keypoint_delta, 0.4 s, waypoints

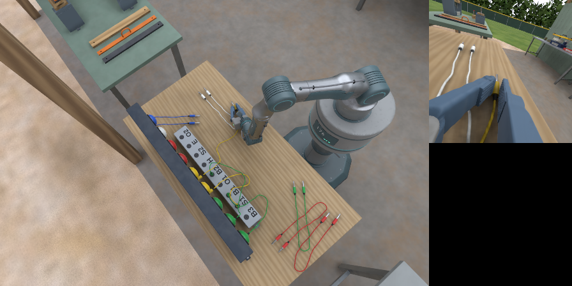R -6 1363 731, -31 36 88, 94 0 33, 12. Base. Camera 1382, -9 93 36, 100 9 0

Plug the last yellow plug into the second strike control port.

R480413488529530496508534484 B500500500
